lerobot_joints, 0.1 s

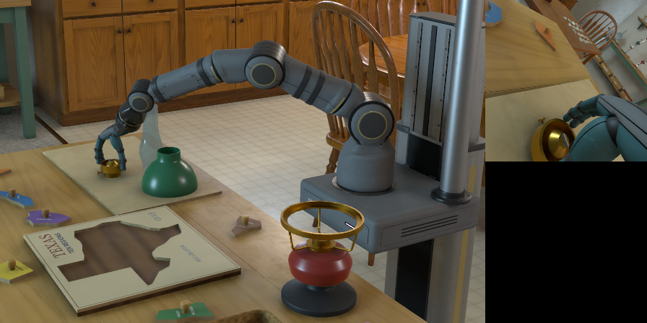R joints 28 56 -20 61 -3 32 33, 525 -423 41, 0 0 -100, 41 -91 0, 67, tips 13 0 105, 18 79 106, 3 80 105. Torso joints 482. Base. Camera 1151 1360 720, -46 -82 -34, -87 49 1
{"j1.pos": 28.0, "j2.pos": 55.7, "j3.pos": -20.2, "j4.pos": 60.9, "j5.pos": -2.7, "j6.pos": 32.4, "j7.pos": 32.6, "grip.pos": 84, "thumb_x.pos": 12.6, "thumb_y.pos": -0.4, "thumb_z.pos": 104.9, "index_x.pos": 17.7, "index_y.pos": 79.4, "index_z.pos": 105.6, "middle_x.pos": 3.3, "middle_y.pos": 79.7, "middle_z.pos": 105.2, "t1.pos": 482.2, "forward.pos": 0.0, "left.pos": 0.0, "turn_left.pos": 0.0}

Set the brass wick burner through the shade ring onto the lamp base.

{"j1.pos": 27.8, "j2.pos": 55.4, "j3.pos": -20.3, "j4.pos": 61.5, "j5.pos": -2.7, "j6.pos": 32.1, "j7.pos": 32.7, "grip.pos": 84, "thumb_x.pos": 12.7, "thumb_y.pos": -0.7, "thumb_z.pos": 104.9, "index_x.pos": 17.7, "index_y.pos": 79.6, "index_z.pos": 105.5, "middle_x.pos": 3.3, "middle_y.pos": 80.1, "middle_z.pos": 105.5, "t1.pos": 482.2, "forward.pos": 0.0, "left.pos": 0.1, "turn_left.pos": 0.0}
